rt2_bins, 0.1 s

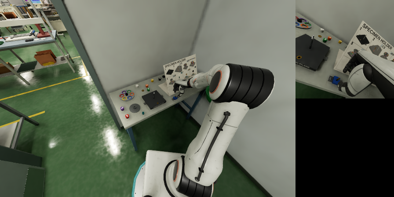R 685 -43 70, 5 2 -100, 90 43 5, 22, tips 21 36 176, 22 97 178, 9 62 105, -14 57 94, -30 56 85. Base. Head 6 48. Camera 20 164 722, 66 7 -75, 10 -100 0

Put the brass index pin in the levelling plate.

0 128 128 127 128 128 128 214 128 128 128 128 128 128 128 128 128 128 128 128 128 128 128 128 128 128 128 128
